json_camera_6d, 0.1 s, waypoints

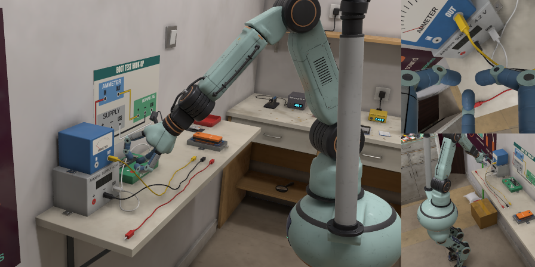R -186 83 1210, -70 65 31, 71 66 22, 22, tips 0 -19 133, 16 10 133, -16 10 133. Base. Camera 644, 7 -94 -33
{"arm": {"position": [-0.186, 0.083, 1.210], "rotation": [0.061, -0.378, 0.924, 0.713, 0.664, 0.224], "gripper": 0.022, "thumb": [0.000, -0.019, 0.133], "index": [0.016, 0.010, 0.133], "middle": [-0.016, 0.010, 0.133]}, "base": [0.000, 0.000, 0.000]}

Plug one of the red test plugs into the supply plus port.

{"arm": {"position": [-0.183, 0.091, 1.205], "rotation": [-0.022, -0.386, 0.922, 0.720, 0.634, 0.282], "gripper": 0.022, "thumb": [0.000, -0.019, 0.133], "index": [0.016, 0.009, 0.132], "middle": [-0.017, 0.010, 0.132]}, "base": [0.000, 0.000, 0.000]}
